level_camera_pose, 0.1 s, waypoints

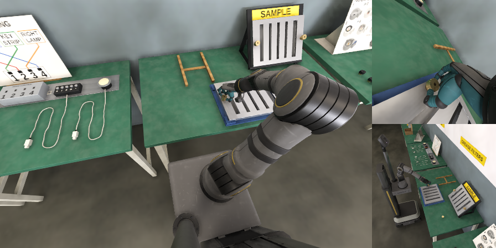R 195 562 479, 0 100 0, -65 0 76, 12, tips 14 21 91, 15 55 92, 6 36 55. Base. Camera 602, 0 86 50, 100 0 0
R549640370500600500435500576012t500500500i500500500m500500500 B500500500

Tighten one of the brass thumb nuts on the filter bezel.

R549640369500600500492500600000t501508497i501491497m500500499 B500501500
